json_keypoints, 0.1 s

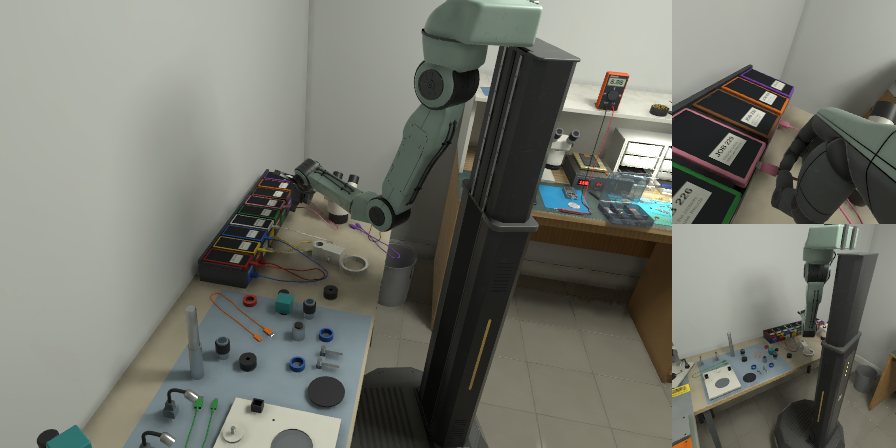R 401 -496 825, 26 -8 -96, -31 -95 0, 0, tips 22 46 129, 25 63 131, 8 54 76, -14 52 68. Base. Camera 455 1127 1745, -11 -85 -52, -99 9 6
{"arm": {"points": [370.0, -486.3, 940.4, 404.0, -487.0, 824.9, 397.7, -506.0, 824.9], "thumb": [21.8, 45.6, 128.7], "index": [24.9, 63.4, 131.2], "middle": [8.2, 53.9, 76.0], "ring": [-13.6, 51.6, 67.7]}, "base": [0.0, 0.0, 0.000]}

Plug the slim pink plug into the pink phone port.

{"arm": {"points": [377.8, -488.1, 941.2, 412.4, -489.0, 825.8, 406.2, -508.0, 825.9], "thumb": [23.8, 54.6, 123.7], "index": [26.9, 53.4, 125.2], "middle": [8.2, 53.9, 75.7], "ring": [-13.6, 50.8, 68.5]}, "base": [0.1, 0.0, 0.000]}
